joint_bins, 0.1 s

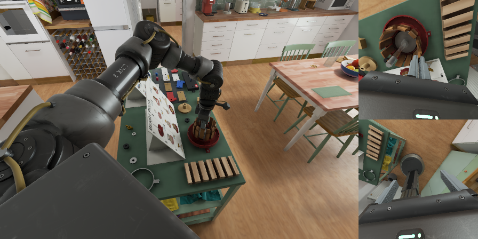R joints 135 38 -84 140 -81 49 -162, 321 -216 494, 0 0 -100, 0 -100 0, 110. L joints 98 26 -125 84 -59 11 -103, 584 271 163, 1 0 -100, -95 -32 -1, 5. Torso joints 919. Base. Head 38 46. Camera 113 50 736, 54 43 -72, 62 -78 0

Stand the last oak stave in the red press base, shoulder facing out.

128 128 128 128 128 128 128 255 127 128 128 129 128 127 128 0 128 128 128 128 128 128
